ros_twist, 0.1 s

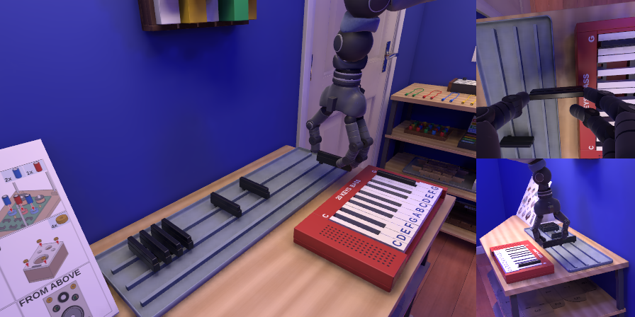R 796 -299 107, 6 -1 -100, -99 8 -6, 75, tips 0 -54 177, 15 53 178, -15 35 176. Base. Camera 442 356 438, 66 -61 -43, -69 -72 -3

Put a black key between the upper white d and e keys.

twist: {linear: {x: -0.210, y: -0.089, z: 0.001}, angular: {x: 0.00, y: 0.00, z: 0.00}}
gripper: {position: 0.060}
thumb: {thumb_x: 0.000, thumb_y: 0.011, thumb_z: 0.000}
index: {index_x: 0.000, index_y: 0.000, index_z: 0.000}
middle: {middle_x: 0.000, middle_y: 0.000, middle_z: 0.000}
cmd_vel: {linear: {x: 0.000, y: 0.000}, angular: {z: 0.00}}
